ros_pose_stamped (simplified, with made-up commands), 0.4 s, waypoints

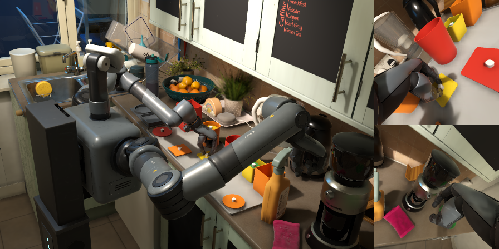R 401 -551 1215, 0 0 -100, 82 -57 0, 8, tips 17 29 123, 25 63 125, 6 44 75, -13 41 66. L 550 33 939, 0 -1 -100, -85 53 0, 1, tips 16 -33 123, 24 -58 125, 6 -44 72, -13 -40 64. Base. Camera -444 -1088 1826, 55 70 -45, 80 -60 4
right_pose: {position: {x: 0.4010, y: -0.5511, z: 1.2151}, orientation: {x: -0.886, y: -0.465, z: -0.001, w: 0.000}}
right_gripper: {position: 0.0078}
right_thumb: {thumb_x: 0.0171, thumb_y: 0.0292, thumb_z: 0.1233}
right_index: {index_x: 0.0250, index_y: 0.0633, index_z: 0.1246}
right_middle: {middle_x: 0.0056, middle_y: 0.0435, middle_z: 0.0746}
right_ring: {ring_x: -0.0132, ring_y: 0.0407, ring_z: 0.0664}
left_pose: {position: {x: 0.5503, y: 0.0327, z: 0.9390}, orientation: {x: 0.483, y: -0.876, z: 0.003, w: 0.001}}
left_gripper: {position: 0.0012}
left_thumb: {thumb_x: 0.0164, thumb_y: -0.0330, thumb_z: 0.1230}
left_index: {index_x: 0.0245, index_y: -0.0576, index_z: 0.1246}
left_middle: {middle_x: 0.0056, middle_y: -0.0438, middle_z: 0.0722}
left_ring: {ring_x: -0.0132, ring_y: -0.0402, ring_z: 0.0643}
base: {forward: 0.0000, left: 0.0000, turn_left: 0.000}

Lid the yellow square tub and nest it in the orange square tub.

right_pose: {position: {x: 0.4013, y: -0.5511, z: 1.2150}, orientation: {x: -0.886, y: -0.465, z: -0.001, w: 0.000}}
right_gripper: {position: 0.0076}
right_thumb: {thumb_x: 0.0172, thumb_y: 0.0291, thumb_z: 0.1233}
right_index: {index_x: 0.0249, index_y: 0.0630, index_z: 0.1246}
right_middle: {middle_x: 0.0056, middle_y: 0.0441, middle_z: 0.0741}
right_ring: {ring_x: -0.0132, ring_y: 0.0407, ring_z: 0.0658}
left_pose: {position: {x: 0.5502, y: 0.0326, z: 0.9549}, orientation: {x: 0.483, y: -0.876, z: 0.003, w: 0.001}}
left_gripper: {position: 0.0001}
left_thumb: {thumb_x: 0.0185, thumb_y: -0.0448, thumb_z: 0.1196}
left_index: {index_x: 0.0235, index_y: -0.0463, index_z: 0.1202}
left_middle: {middle_x: 0.0056, middle_y: -0.0438, middle_z: 0.0675}
left_ring: {ring_x: -0.0132, ring_y: -0.0402, ring_z: 0.0595}
